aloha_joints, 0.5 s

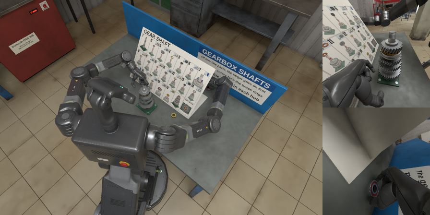R joints 50 42 -20 52 80 -69 -96, 615 -447 797, 39 -15 -91, 35 94 0, 29, tips 15 17 124, 15 77 125, 6 44 67, -10 40 59, -21 40 54. L joints 83 20 -88 62 128 -80 -45, 463 20 876, -51 0 -86, 1 100 0, 39, tips 16 -10 115, 15 -84 116, 6 -44 74, -10 -40 66, -22 -39 60. Torso joints 256. Base. Camera -265 -270 1924, 50 10 -86, 18 -98 -1
[1.446, 0.345, -1.528, 1.088, 2.240, -1.391, -0.778, 0.41, 0.016, -0.010, 0.115, 0.015, -0.084, 0.116, 0.006, -0.044, 0.074, -0.010, -0.040, 0.066, -0.022, -0.039, 0.060, 0.869, 0.739, -0.353, 0.901, 1.388, -1.203, -1.676, 0.30, 0.015, 0.017, 0.124, 0.015, 0.077, 0.125, 0.006, 0.044, 0.067, -0.010, 0.040, 0.059, -0.021, 0.040, 0.054, 0.256, 0.000, 0.000, 0.000]

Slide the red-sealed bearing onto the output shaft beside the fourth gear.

[1.446, 0.346, -1.528, 1.090, 2.240, -1.391, -0.778, 0.41, 0.016, -0.009, 0.115, 0.015, -0.084, 0.116, 0.006, -0.043, 0.074, -0.010, -0.040, 0.066, -0.021, -0.039, 0.060, 0.874, 0.765, -0.348, 0.952, 1.389, -1.236, -1.635, 0.14, 0.016, 0.038, 0.120, 0.018, 0.055, 0.120, 0.006, 0.045, 0.063, -0.010, 0.041, 0.057, -0.021, 0.041, 0.052, 0.256, 0.000, 0.000, 0.000]
